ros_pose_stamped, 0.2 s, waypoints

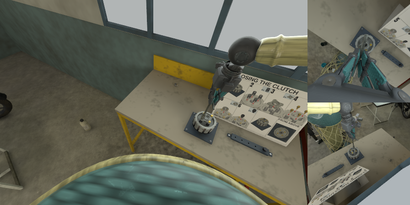R 553 -194 282, 2 6 -100, -5 -100 -6, 8. Base. Camera 125 11 729, 63 10 -77, 15 -99 0
pose: {position: {x: 0.5530, y: -0.1937, z: 0.2822}, orientation: {x: -0.999, y: 0.026, z: -0.008, w: 0.032}}
gripper: {position: 0.0079}
base: {forward: 0.0000, left: 0.0000, turn_left: 0.000}

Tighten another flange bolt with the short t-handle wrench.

pose: {position: {x: 0.5536, y: -0.1911, z: 0.2790}, orientation: {x: -0.999, y: 0.026, z: -0.004, w: 0.027}}
gripper: {position: 0.0001}
